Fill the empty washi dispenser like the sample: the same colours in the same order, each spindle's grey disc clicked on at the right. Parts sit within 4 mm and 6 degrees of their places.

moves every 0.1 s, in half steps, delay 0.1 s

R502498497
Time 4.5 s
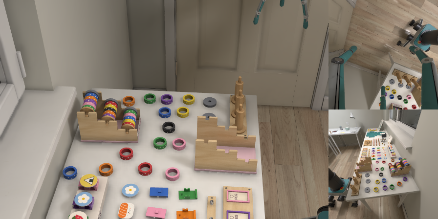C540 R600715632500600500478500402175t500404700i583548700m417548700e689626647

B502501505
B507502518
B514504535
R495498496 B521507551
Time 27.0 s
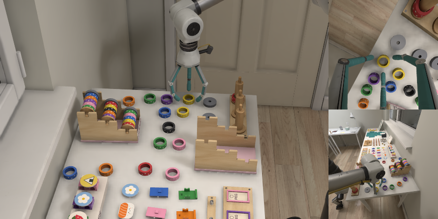C540 R517772596500600500490500400065t500460700i534520699m466519699e592671635

R507524498t500512499i490494500m510494500
R504514498t500513500i490493500m511494500
Rt500501500i499499500m502499500
Rt500506499i492495498m508495498
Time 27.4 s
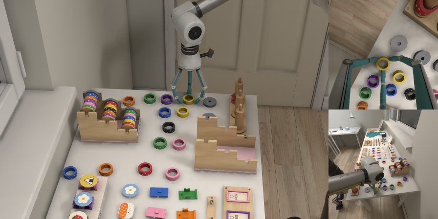C540 R518775595499600500490500400041t500474700i524514700m476514700e593672635

Rt500513496i483490494m517490494
R501490498t500523493i473484490m527484490
R502472497
R507450498t500520494
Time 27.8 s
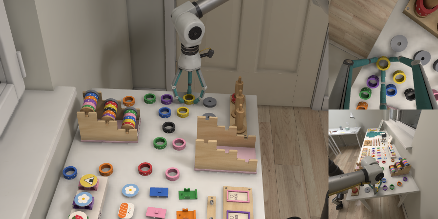C540 R518775596499600500490500400037t500476698i522513699m479512699e593672635

R526422495i475485491
R549404492
R578400487
R601406484
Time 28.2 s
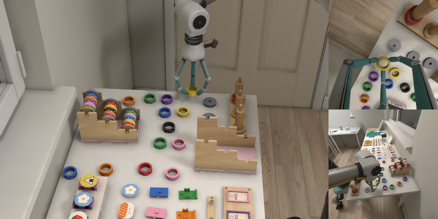C540 R522763595499600500490500400037t500476698i522513699m479512699e597668637

R615414482
R617416481
R620418481e603438513
R619420480
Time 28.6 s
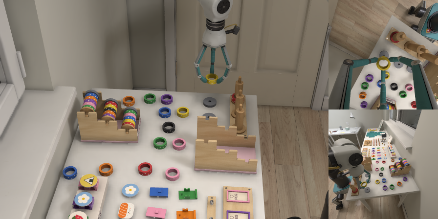C540 R540749592498600501490500400037t500476698i522513699m479512699e610657640

R619434480m526486491
R612456482
R581500486
R546538492
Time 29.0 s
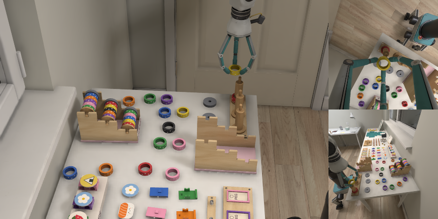C540 R558739590498600501490500400037t500476698i522513699m479512699e627647641

R515552497
R503546500
R501526498
hold
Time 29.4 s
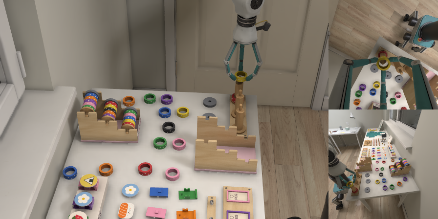C540 R562747589499600500490500400037t500476698i522513699m479512699e629646641

hold
hold
hold
R500514500
R497532500
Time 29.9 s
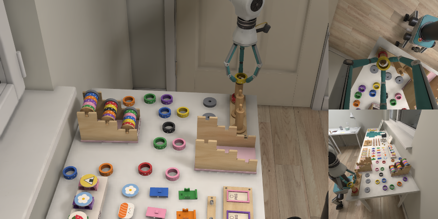C540 R562748589499600500490500400037t500476698i522513699m479512699e628646641

R497564500
R498584499
R501584498
R504564498
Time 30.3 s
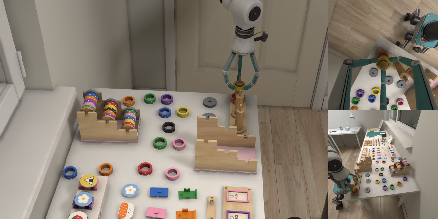C540 R561758589500600500490500400037t500476698i522513699m479512699e624648641

R503536500
hold
hold
hold
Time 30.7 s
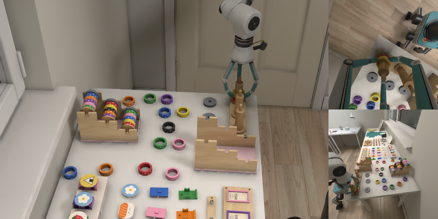C540 R561765590499600500490500400037t500476698i522513699m479512699e621650641

R502498497
hold
R502500497t500509498i487492496m513493496
R501504498t500499500i500500501m500500501
R501504498i501500500m499500500
Rt500499500i501501500m499501500
Rt500499500i501501499m499501499
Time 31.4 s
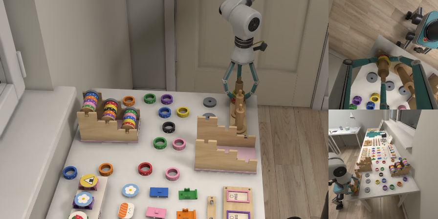C540 R561766589499600500490500400040t500474699i523514700m477513700e620651641

Rt500498500i502501500m498501500
R502484497t500490500i507504500m492504500
R502466497t500488500i509505500m490505500
R500434497500502500500t500491501i508504500e530482500
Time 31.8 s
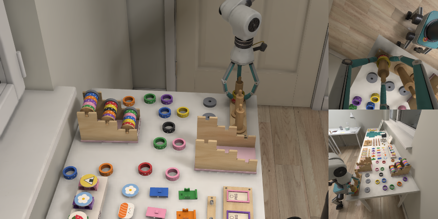C540 R561766589499600500490500400047t500470699i526515699m474515699e620651641

R497404498500506500500t500496501e543482500
R475392493500512500500e524492501
R444400487500518500500m499501500
R409432481500522500500
